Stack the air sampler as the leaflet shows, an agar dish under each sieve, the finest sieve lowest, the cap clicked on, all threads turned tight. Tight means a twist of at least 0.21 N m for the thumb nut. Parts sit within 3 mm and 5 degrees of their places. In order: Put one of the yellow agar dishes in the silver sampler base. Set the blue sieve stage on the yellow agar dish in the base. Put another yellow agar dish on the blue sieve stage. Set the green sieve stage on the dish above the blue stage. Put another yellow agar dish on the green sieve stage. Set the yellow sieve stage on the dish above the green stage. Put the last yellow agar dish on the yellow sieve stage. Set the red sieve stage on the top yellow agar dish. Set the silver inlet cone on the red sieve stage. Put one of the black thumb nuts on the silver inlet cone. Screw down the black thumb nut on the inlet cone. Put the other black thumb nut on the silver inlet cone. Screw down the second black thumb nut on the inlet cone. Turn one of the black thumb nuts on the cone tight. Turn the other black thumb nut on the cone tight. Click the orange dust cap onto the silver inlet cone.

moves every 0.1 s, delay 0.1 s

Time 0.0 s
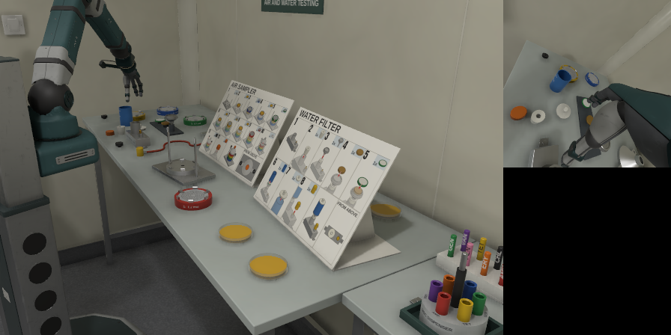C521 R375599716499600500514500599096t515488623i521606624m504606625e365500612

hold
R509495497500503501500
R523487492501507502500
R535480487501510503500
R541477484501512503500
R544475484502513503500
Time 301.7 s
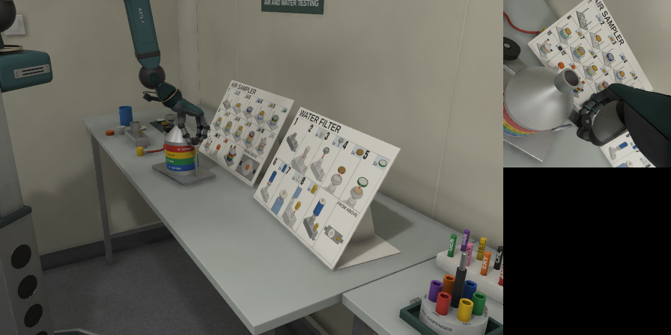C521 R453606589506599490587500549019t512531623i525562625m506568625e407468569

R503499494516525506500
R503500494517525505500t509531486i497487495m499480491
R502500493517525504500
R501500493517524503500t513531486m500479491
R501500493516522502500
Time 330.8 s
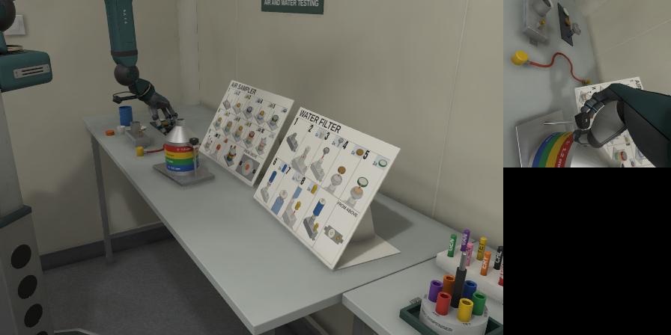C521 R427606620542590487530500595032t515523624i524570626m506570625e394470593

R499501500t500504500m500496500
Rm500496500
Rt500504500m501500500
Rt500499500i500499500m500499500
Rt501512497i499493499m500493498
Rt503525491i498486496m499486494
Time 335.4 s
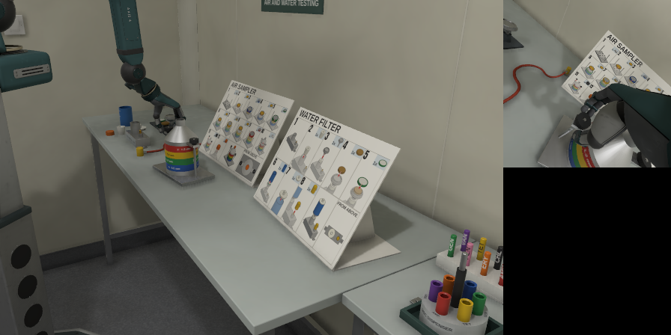C521 R428606620501600500577499564037t515521624i524573625m507573625e395467589

R496501502485468482500t500504501i499496501m500496501
R497501501491480488500
Rt500504500i500495500m500495500
Rt500505500i500494500m500494500
R500500500500500500500t500505500i500498500m500494500
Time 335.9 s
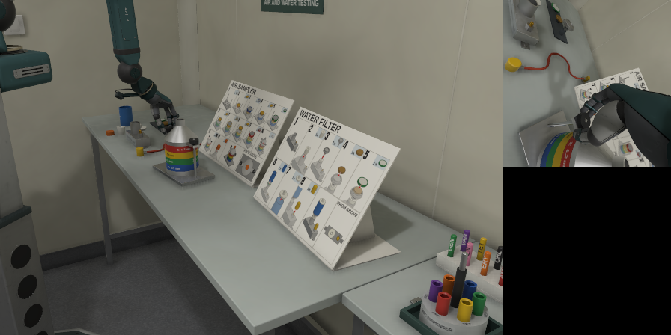C521 R428606620524596487549500587029t515525624i524569626m507568625e394467591

Rt500504500m500499500
Rt501504499i499495499m499497499
Rt502515495i499489497m499492496
Rt503524491i498484495m499486494
Rt503527490i498484495m499486494
Ri498484495
Ri498486496m500486494
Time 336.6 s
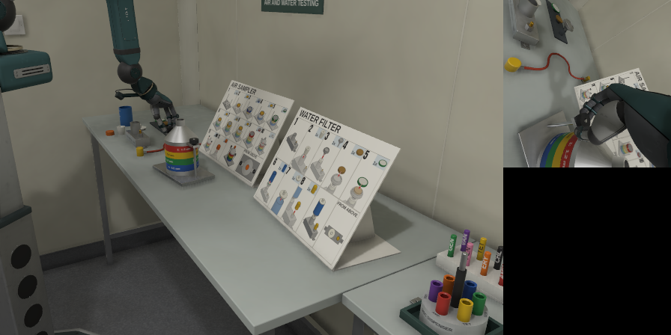C521 R428606620524596487549500587021t514529624i524565625m506565625e394467591

R500500499500501501500
R501500499502506504500
R501500499504511507500
R502500498506514509500
R502500498506515509500
R502500498507516509500t507527490
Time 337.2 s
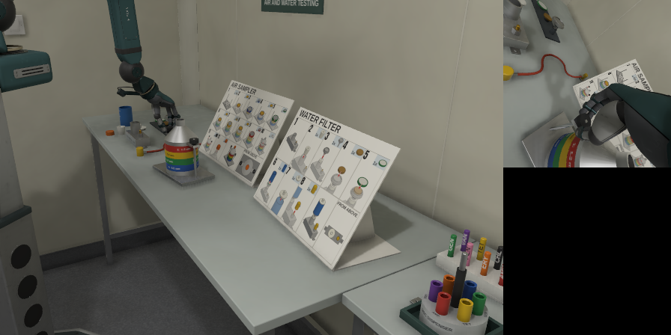C521 R428606620512599491562500578021t512529624i524564625m507565625e394467590

R502500497508516508500
R502500497508516507500
R502500497508516507500
R502500497509516507500t510527490
R501500497509516506500
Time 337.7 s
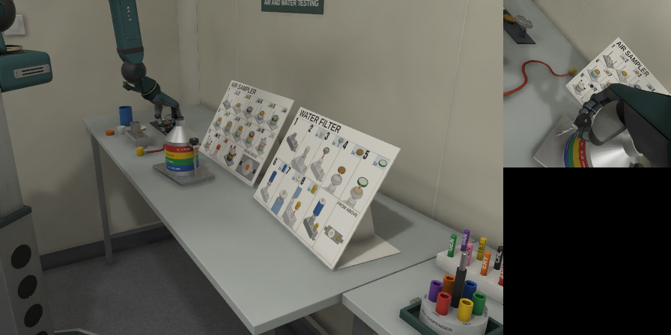C521 R428606620498600504582500557021t511529624i524564625m507565625e396467589

R501500497510516506500
R501500497509514505500
R500500498506509503500
hold
Rt510528490i497486495
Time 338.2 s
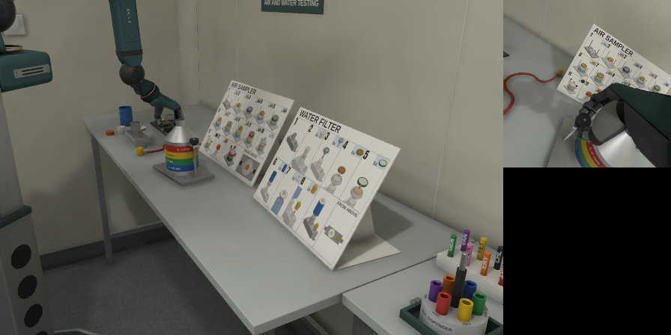C521 R428606620492598519592500538022t512529624i524565626m508566625e397468588

hold
Rt508521493i498489496m498488496
Rt503507498i500496499m499496499
Rt500499500i500501500m500501500
Rt500497500i500503500m501503500
Rt500495500i500505500m501505500
Rt502492500i500507500m500507500
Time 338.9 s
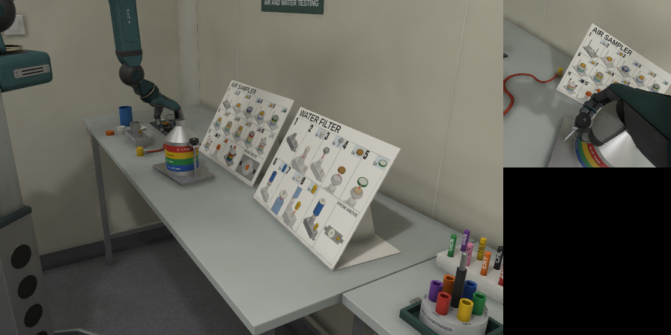C521 R428606620492598519593500538028t512526624i524568626m508569625e397468588

Rt503495500m499505500
Ri499502499m499501500
hold
Ri500499500
hold
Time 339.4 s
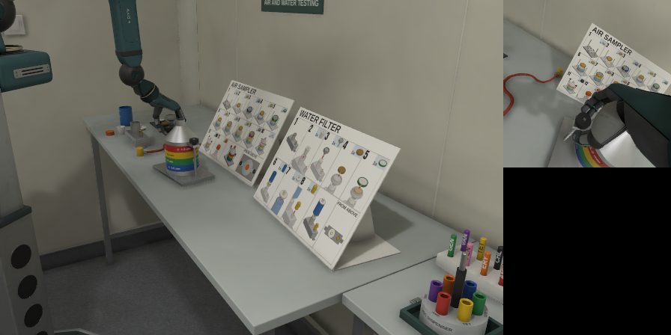C521 R428606620492598519593500538037t514521624i524573625m507573625e397468588

hold
hold
hold
hold
hold
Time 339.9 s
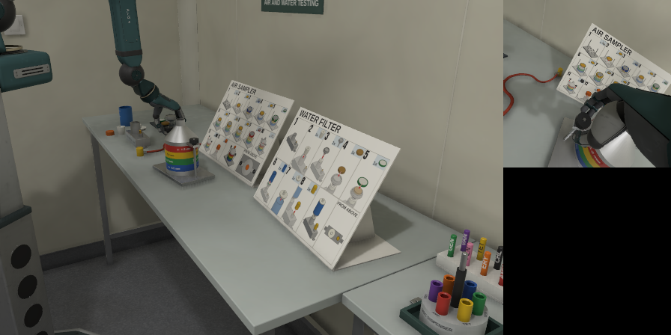C521 R428606620492598519593500538037t514521624i524572626m507573625e397468588

hold
R499500502492488496500
R499500503484475491500
R498499504482469487500
R497500503483469486500
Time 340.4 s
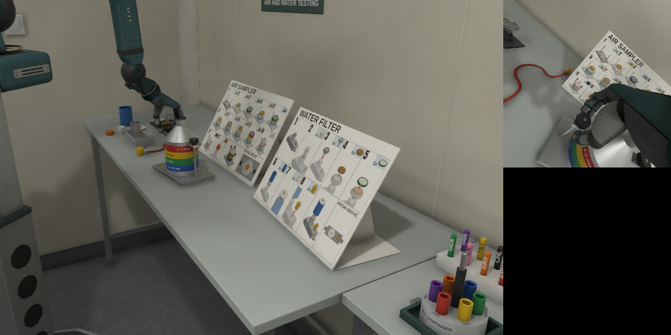C521 R428606620501600500578499563037t515521624i524572626m507573625e395467589

R496501502485470484500
R496501502487472484500t501504501i500494500m500495500
R497500501492482490500
R499500500497494496500t500504500i500494500m500495500
Rt500505500i499500500m500495500
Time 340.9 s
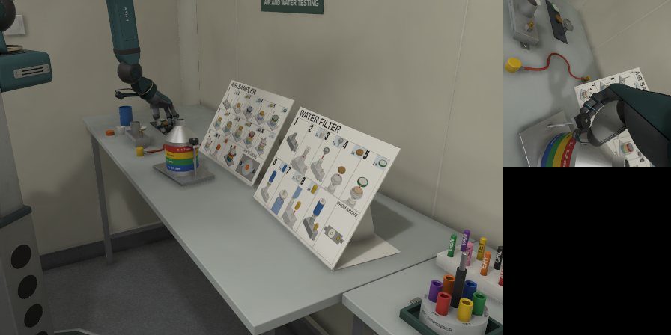C521 R428606620524596487548500588029t515524625i524568626m507568625e394467591

Rt500505500m500495500
Rt500505500m499500500
Rt500501499i500497499m499498499
Rt501511497i500492498m499493497
Rt502521493i499487496m500487495
R500500500t503527490i498485496m500485494
Rt503527490
hold
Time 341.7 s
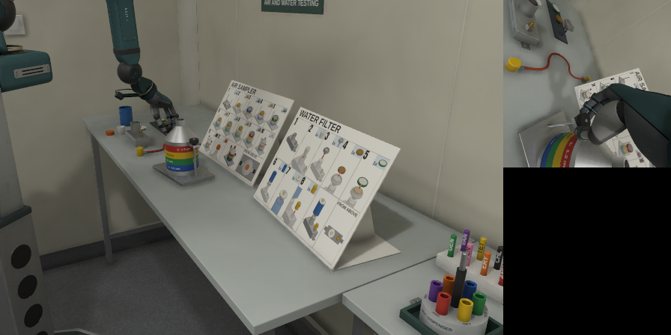C521 R428606620524596487549500587022t514529624i524566625m507566625e394467591

R500500499500501501500
R501500499502506504500
R502500499504511507500
R502500499506514509500
R502499498507515509500
